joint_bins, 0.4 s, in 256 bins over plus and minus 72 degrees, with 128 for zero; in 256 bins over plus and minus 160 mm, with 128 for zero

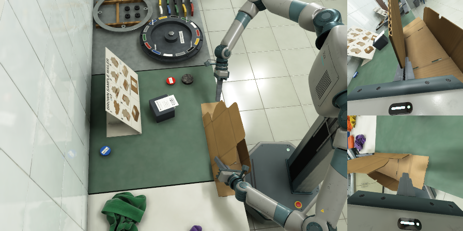R joints 61 57 -99 105 101 -32 24, 498 -186 909, 5 65 -76, 11 -76 -64, 0. L joints 20 53 -60 98 119 -22 -112, 514 167 875, 35 -81 -47, -89 -13 -45, 3. Torso joints 891. Base. Camera 715 865 2399, 2 -53 -85, -100 -2 0

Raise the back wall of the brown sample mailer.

128 128 128 129 127 128 129 0 149 122 117 108 142 97 157 1 128 128 128 128
